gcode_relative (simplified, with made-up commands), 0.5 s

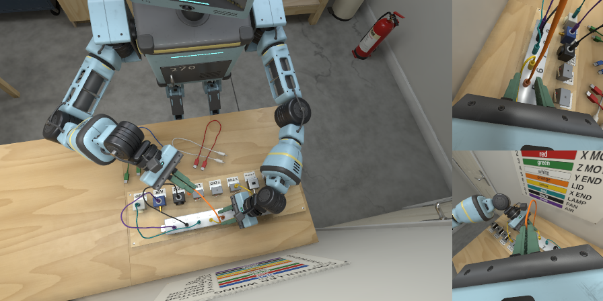R 575 -89 1181, 57 64 -51, 75 -66 1, 2. L 656 6 950, 7 -68 -73, -100 -10 0, 30. Base. Camera 706 -73 1847, -31 14 -94, 19 98 9

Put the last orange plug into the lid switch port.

T1 G91 G1 X0.0 Y0.0 Z0.0 A0.0 B0.0 C0.0 S0.0
T2 G91 G1 X-8.1 Y67.8 Z77.0 A0.5 B0.0 C3.2 S43.2
